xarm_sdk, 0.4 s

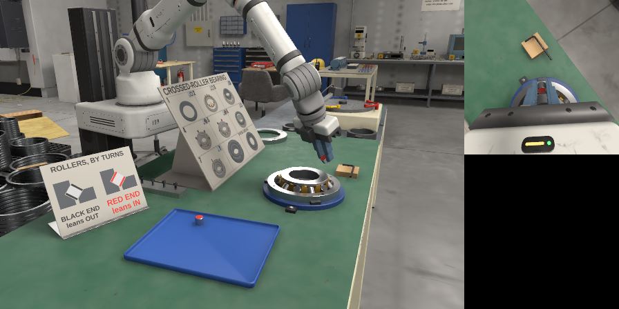R 703 50 88, 16 43 -89, 94 -34 0, 17. Base. Camera 1012 -834 389, -54 78 -31, 83 56 -1
arm.set_servo_cartesian([702.5, 50.4, 87.6, 179.9, -27.5, 70.4])
arm.set_gripper_position(129)
base.move(0.0, 0.0, 0.0)

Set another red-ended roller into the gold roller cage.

arm.set_servo_cartesian([702.4, 49.7, 80.7, 179.9, -27.6, 70.5])
arm.set_gripper_position(0)
